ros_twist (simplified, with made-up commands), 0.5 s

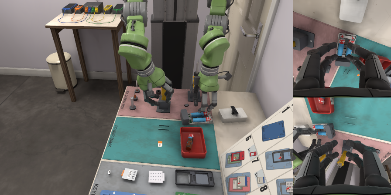R 580 -67 932, -23 34 -91, 3 -94 -35, 20, tips 18 -18 147, 18 18 146, -18 18 146, -18 -18 146. L 557 90 880, 3 -3 -100, 97 24 2, 24, tips 18 20 147, 18 -20 146, -18 -20 147, -18 20 146. Base. Camera 1243 -68 1440, -79 -7 -61, -6 100 -3

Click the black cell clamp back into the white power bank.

right_twist: {linear: {x: 0.000, y: 0.001, z: 0.000}, angular: {x: 0.00, y: 0.00, z: 0.00}}
right_gripper: {position: 0.020}
right_thumb: {thumb_x: 0.000, thumb_y: 0.000, thumb_z: 0.000}
right_index: {index_x: 0.000, index_y: 0.000, index_z: 0.000}
right_middle: {middle_x: 0.000, middle_y: 0.000, middle_z: 0.000}
right_ring: {ring_x: 0.000, ring_y: 0.000, ring_z: 0.000}
left_twist: {linear: {x: 0.011, y: 0.099, z: 0.048}, angular: {x: -0.27, y: -0.22, z: 1.18}}
left_gripper: {position: 0.024}
left_thumb: {thumb_x: 0.000, thumb_y: 0.000, thumb_z: 0.000}
left_index: {index_x: 0.000, index_y: 0.000, index_z: 0.000}
left_middle: {middle_x: 0.000, middle_y: 0.000, middle_z: 0.000}
left_ring: {ring_x: 0.000, ring_y: 0.000, ring_z: 0.000}
cmd_vel: {linear: {x: 0.000, y: 0.000}, angular: {z: 0.000}}
